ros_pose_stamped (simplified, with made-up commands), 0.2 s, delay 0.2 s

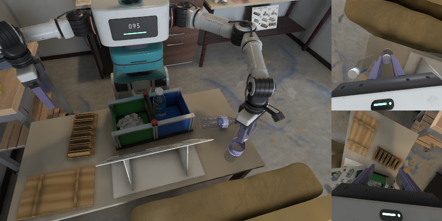R 367 -371 1082, 0 0 -100, -95 -30 0, 90. L 618 374 960, 13 7 -99, 48 -87 0, 32. Base. Camera 928 -20 1616, -61 13 -79, 19 98 1
right_pose: {position: {x: 0.3667, y: -0.3706, z: 1.0825}, orientation: {x: 0.807, y: -0.590, z: 0.000, w: 0.001}}
right_gripper: {position: 0.0895}
left_pose: {position: {x: 0.6177, y: 0.3742, z: 0.9598}, orientation: {x: -0.966, y: -0.250, z: -0.070, w: 0.019}}
left_gripper: {position: 0.0316}
base: {forward: 0.0000, left: 0.0000, turn_left: 0.000}

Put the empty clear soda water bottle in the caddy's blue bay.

right_pose: {position: {x: 0.3668, y: -0.3706, z: 1.0825}, orientation: {x: 0.807, y: -0.590, z: -0.001, w: 0.001}}
left_pose: {position: {x: 0.6171, y: 0.3734, z: 0.9808}, orientation: {x: -0.966, y: -0.250, z: -0.070, w: 0.019}}
left_gripper: {position: 0.0266}
base: {forward: 0.0000, left: -0.0001, turn_left: 0.000}
